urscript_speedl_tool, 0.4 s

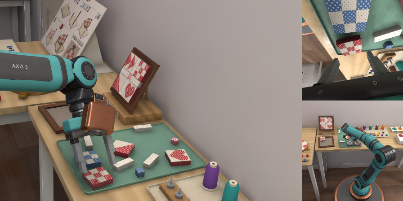R -75 582 846, 33 82 -47, 81 0 58, 69. Camera 635, 4 43 90, 100 -9 0

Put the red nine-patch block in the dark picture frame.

speedl(in_tool([0.012, -0.001, 0.015, 0.00, 0.00, 0.00]), a=5)
rq_move(95)
